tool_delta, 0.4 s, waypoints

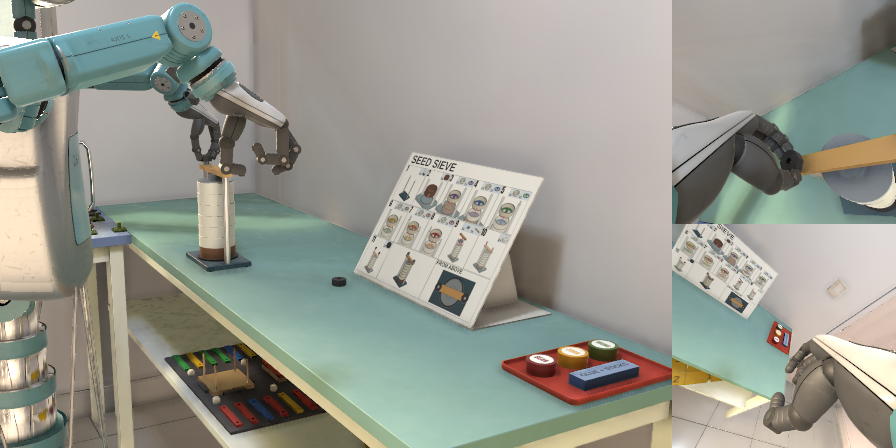R -107 174 1099, 0 100 0, 97 0 25, 21, tips 16 21 106, 17 72 107, 6 44 74. L -326 251 1966, -1 100 -1, -56 -1 -83, 25, tips 15 -27 124, 24 -67 125, 7 -66 125. Base. Camera 1273, 0 21 98, 100 0 0

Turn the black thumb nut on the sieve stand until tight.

R500500500500500500501t500499501i499500500m500500500 L500502500501500591485t501490497i499506499m500506499 B500500500
